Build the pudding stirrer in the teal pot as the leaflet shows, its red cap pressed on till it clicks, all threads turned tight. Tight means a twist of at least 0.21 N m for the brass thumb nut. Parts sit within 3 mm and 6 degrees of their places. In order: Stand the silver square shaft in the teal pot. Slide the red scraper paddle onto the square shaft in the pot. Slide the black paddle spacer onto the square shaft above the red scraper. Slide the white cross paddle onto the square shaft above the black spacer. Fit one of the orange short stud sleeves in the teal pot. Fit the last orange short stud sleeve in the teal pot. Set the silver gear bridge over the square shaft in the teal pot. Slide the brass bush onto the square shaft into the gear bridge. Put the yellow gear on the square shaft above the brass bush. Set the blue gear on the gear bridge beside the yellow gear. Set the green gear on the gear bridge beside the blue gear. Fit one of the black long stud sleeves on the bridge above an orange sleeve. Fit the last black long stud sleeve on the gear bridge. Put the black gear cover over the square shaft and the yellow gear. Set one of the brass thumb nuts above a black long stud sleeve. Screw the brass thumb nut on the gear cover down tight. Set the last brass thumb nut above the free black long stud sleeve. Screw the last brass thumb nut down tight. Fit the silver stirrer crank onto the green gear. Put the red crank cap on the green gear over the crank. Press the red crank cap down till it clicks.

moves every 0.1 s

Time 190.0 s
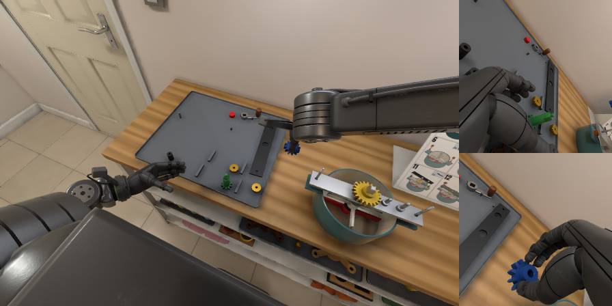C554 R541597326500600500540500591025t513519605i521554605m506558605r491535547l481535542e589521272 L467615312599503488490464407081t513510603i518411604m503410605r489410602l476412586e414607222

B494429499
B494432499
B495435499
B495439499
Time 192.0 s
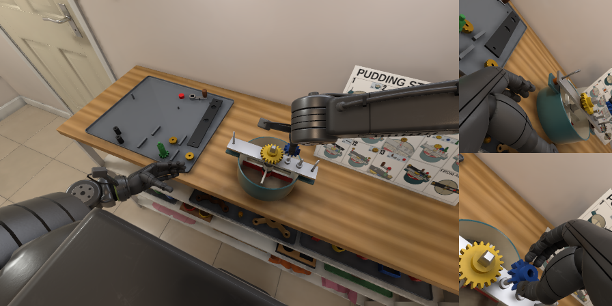C554 R543602326501600500544500590025t513519605i521554605m506558605r491535547l481535542e592524272 L467615312599503488490464407081t513510603i518411604m503410605r489410602l476412586e418607220

R504524500500505499500
R502518499
hold
hold
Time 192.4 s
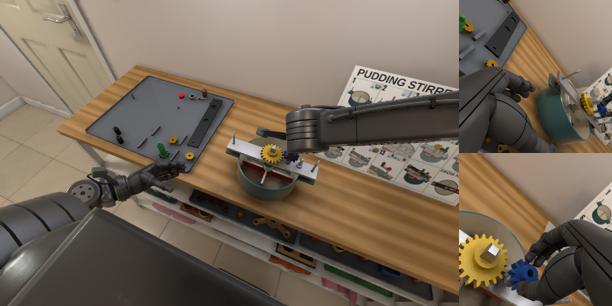C554 R543607326501600500547500588025t513519605i521554605m506558605r491535547l481535542e591527274 L467615312599503488490464407081t513510603i518411604m503410605r489410602l476412586e418607220

hold
hold
R500500500
R500502500499500501500
R500503500
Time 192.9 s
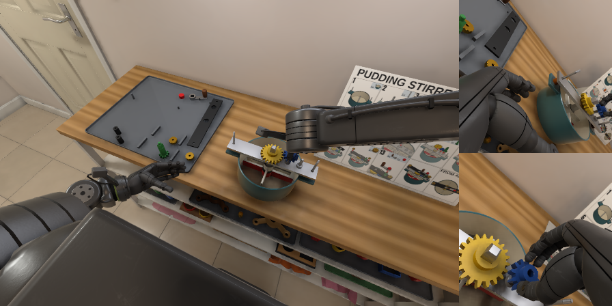C554 R543607327501600499547500588025t513519605i521554605m506558605r491535547l481535542e591527274 L467615312599503488490464407081t513510603i518411604m503410605r489410602l476412586e418607220

R500503499
R500503499
R500504499
hold
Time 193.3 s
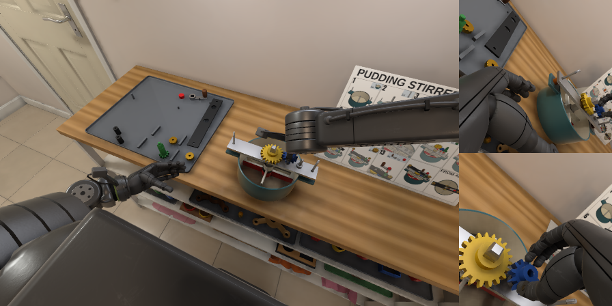C554 R543608327501600499547501588025t513519605i521554605m506558605r491535547l481535542e591528274 L467615312599503488490464407081t513510603i518411604m503410605r489410602l476412586e418607220

hold
hold
hold
R501501498502500500500
R501503498502499500500
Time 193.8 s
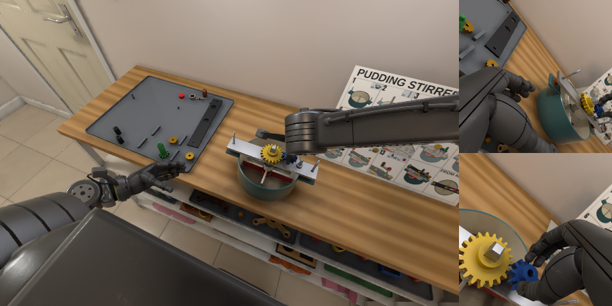C554 R543609327501600500547500588025t513519605i521554605m506558605r491535547l481535542e591529274 L467615312599503488490464407081t513510603i518411604m503410605r489410602l476412586e418607220

R501506498502499500500e499501501
R501507498
R501506498
R501504498
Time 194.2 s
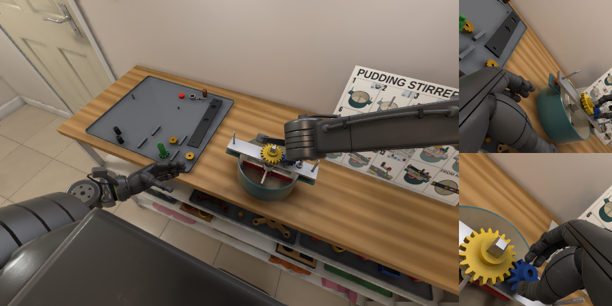C554 R543611327501600501546499589025t513519605i521554605m506558605r491535547l481535542e591530275 L467615312599503488490464407081t513510603i518411604m503410605r489410602l476412586e418607220

R501502499
hold
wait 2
Rt501517495i498493498m499493497r500501501l500500501
Rt500508498i499500499m499499499r501499502l501499503
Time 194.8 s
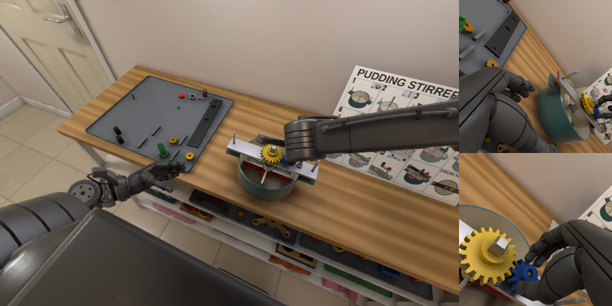C554 R543612327501600501546499589025t513519605i520555605m506558605r491535547l481535543e591530275 L467615312599503488490464407081t513510603i518411604m503410605r489410602l476412586e418607220

Rt500499500i500507500m500505500r500499504l501498506
Rt500495500i500509500m500507500r500499507l501498506
Rt500493500i500509500r500499506
Rt500495500i500504500
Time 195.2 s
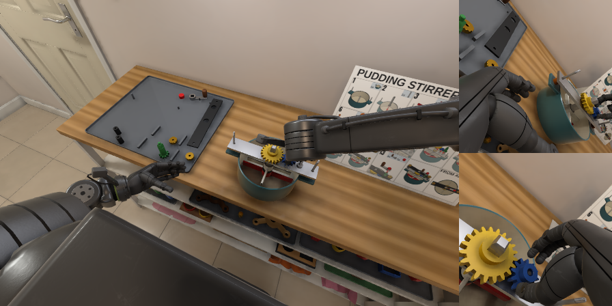C554 R543612327501600501546499589036t513516604i520563605m505564605r492534554l482533549e590530275 L467615312599503488490464407081t513510603i518411604m503410605r489410602l476412586e418607220

Rt500498500l500500501
hold
R500494498
R500484498
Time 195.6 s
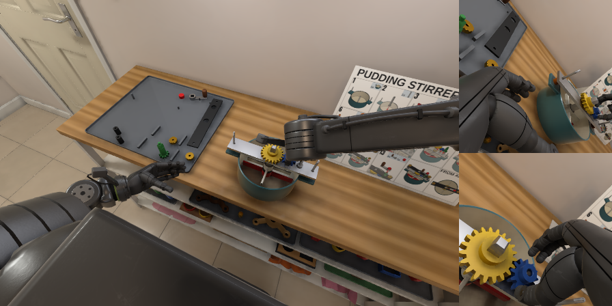C554 R543611327501600501546499589039t513514604i520565605m505565605r492533555l482533550e591530275 L467615312599503488490464407081t513510603i518411604m503410605r489410602l476412586e418607220

R500474499
R500466499
R500469499
Re501487494
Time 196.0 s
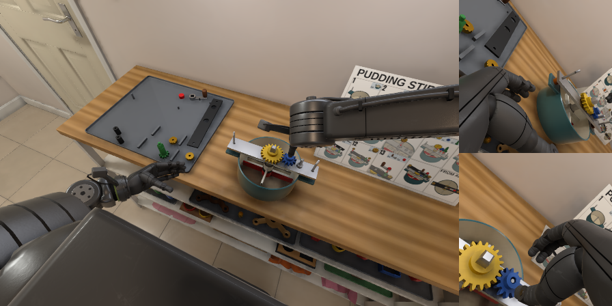C554 R543601327501600501546499589039t513514604i520565605m505565605r492533555l482533550e592524272 L467615312599503488490464407081t513510603i518411604m503410605r489410602l476412586e418607220

R501492498
hold
hold
hold
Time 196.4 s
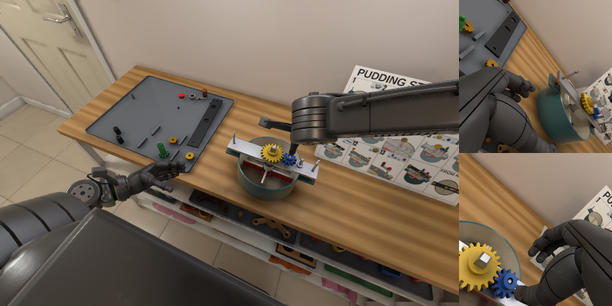C554 R543600327501600501546499589039t513514604i520565605m505565605r492533555l482533550e592522271 L467614312599503488490464407081t513510603i518411604m503410605r489410602l476412586e418607220

B502503505
B507510518
R499500500 B514520535
B520529551
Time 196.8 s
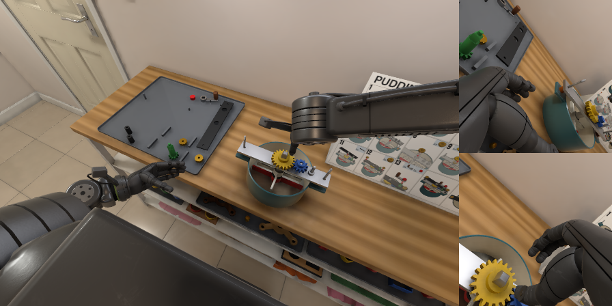C554 R543600327500600501546499589039t513514604i520565605m505565605r492533555l482533550e590523273 L466614312599504488490464407081t513510603i518411604m503410605r489410602l476412586e416607221

B523535561
B524536563
B522533558
B518527548
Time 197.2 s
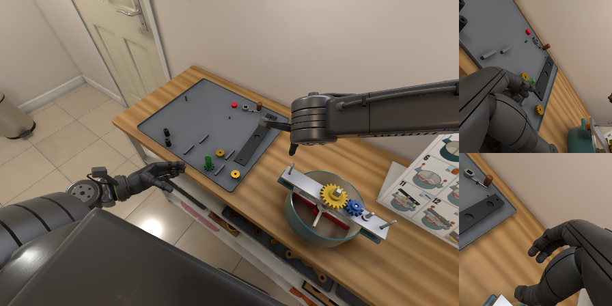C554 R543600326501600500546499589039t513514604i520565605m505565605r492533555l482533550e594522267 L467615311599503488490464407081t513510603i518411604m503410605r489410602l476412586e419607218

B512517532
B505507513
hold
hold
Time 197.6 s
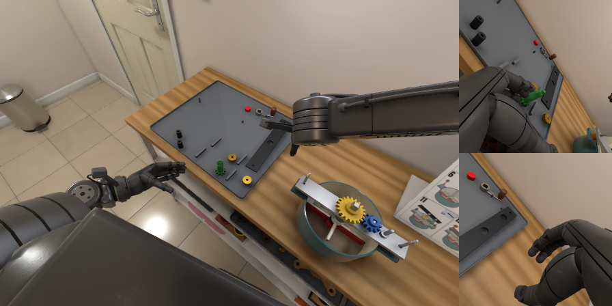C554 R544600326501600501546499589039t513514604i520565605m505565605r492533555l482533550e592522271 L467614311599503488490464407081t513510603i518411604m503410605r489410602l476412586e418607219

hold
hold
hold
hold
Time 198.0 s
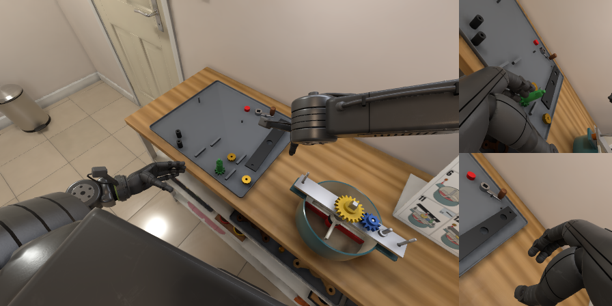C554 R543600327501600501546499589039t513514604i520565605m505565605r492533555l482533550e592522271 L467615312599503488490464407081t513510603i518411604m503410605r489410602l476412586e418607219

hold
R500499498500499500500t500501500m500499500
R496499499500492500500t500504500i500499500m500498500
R490500500500484500500t500508499i500497500m500496499r500501499l500500499
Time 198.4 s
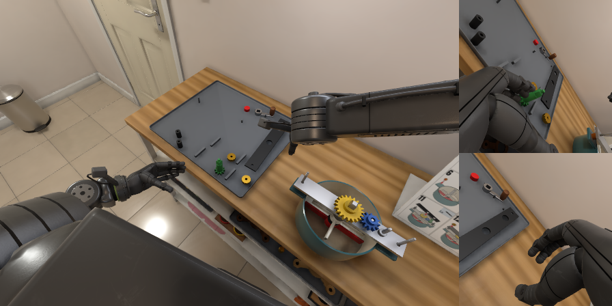C554 R542600327501600501542499591035t513516604i520564605m505564605r492533555l482533550e592522272 L467614312599503488490464407081t513510603i518411604m503410605r489410602l476412586e418607220

R486500501500478500500t499500500i500499500m500499500r500500501l501500500
R483499501500476500500t500498500m500501500r500500501
R481499501500476501500e501500499
R480499502500476501500
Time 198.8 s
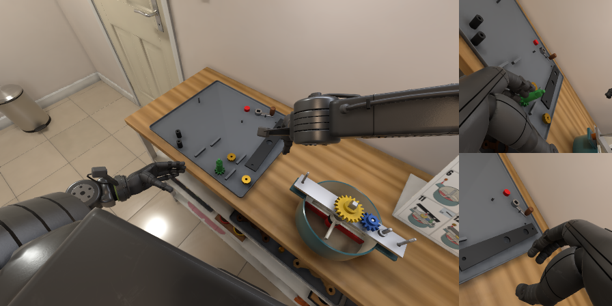C554 R535600328500600500511500599035t513516604i520563605m505564605r492534556l483533550e593523271 L467614312599503488490464407081t513510603i518411604m503410605r489410602l476412586e418607220

R478499502500476501500t500499500
R477499502500476500500
R476500502500475500500
R476501502501475500500e493501505
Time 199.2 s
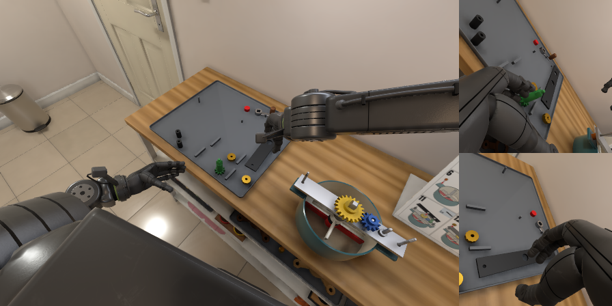C554 R528600329501600500485500599036t512515604i520563605m505564605r492534556l483533550e592523272 L467614312599503488490464407081t513510603i518411604m503410605r489410602l476412586e418607220

R476502502501476501500e496505505
R475504502500476501500e498514507
R474506503500476501500e496517509
R474508503500476501500
